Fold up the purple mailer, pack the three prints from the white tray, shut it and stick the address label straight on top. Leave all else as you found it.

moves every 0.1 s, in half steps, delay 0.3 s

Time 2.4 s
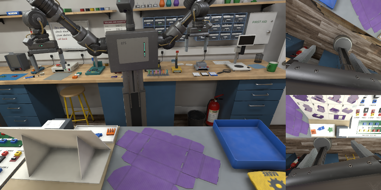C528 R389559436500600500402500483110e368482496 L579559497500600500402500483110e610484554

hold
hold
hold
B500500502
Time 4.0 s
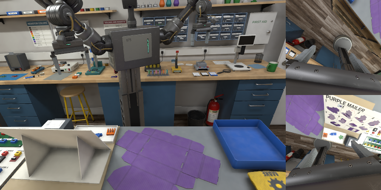C528 R434558415500600500412500453110e395481466 L596558532500600500412500453110e608483595

B500500584
R500500502 B500500584
B500500582
B500500579
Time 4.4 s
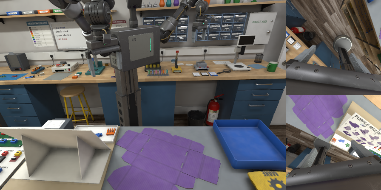C528 R472558409500600500425500433110e422481449 L601558562500600500425500433110e598483626

B500500573
B500500568
B500500562
R498500498 B500500554
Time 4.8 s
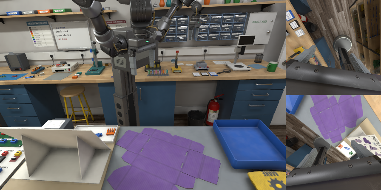C528 R508558412500600500442500418110e450481439 L599558590500600500442500418110e581483651

B500500545
R498500498 B500500535
R496500499 B500500527
B500500516
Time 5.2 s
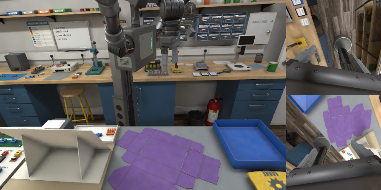C528 R532558419500600500456500410110e471481437 L594558609500600500456500410110e566483667

R496500497 L499498496
hold
hold
hold
